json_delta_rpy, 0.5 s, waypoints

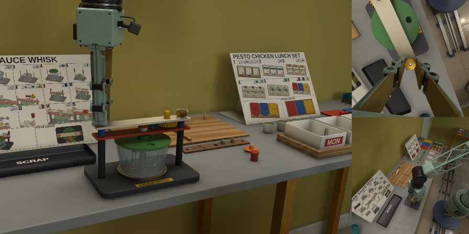R 362 -596 1045, 0 0 -100, 54 84 0, 27. Base. Camera 651 259 1303, -48 -83 -28, -87 48 6

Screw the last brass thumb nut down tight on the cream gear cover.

{"arm": {"rotation": {"roll": 0.0, "pitch": -0.1, "yaw": -11.9}, "grip": 0.00}}
